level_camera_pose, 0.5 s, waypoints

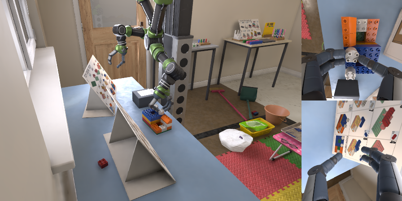R -256 453 1395, -44 84 -32, -77 -54 -34, 46, tips 0 -32 146, 12 31 147, -12 32 147. L 61 579 957, 0 100 0, -91 -1 -42, 27, tips 0 23 129, 12 -21 130, -12 -21 130. Base. Camera 660, 0 47 88, 100 -1 0
R436613599456584468423446466046t500500500i500500500m500500500 L515645489500600500409499458027t500500500i500500500m500500500 B500500500

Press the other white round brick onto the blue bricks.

L515643489500600500409499458042t500507501i500492500m500492500
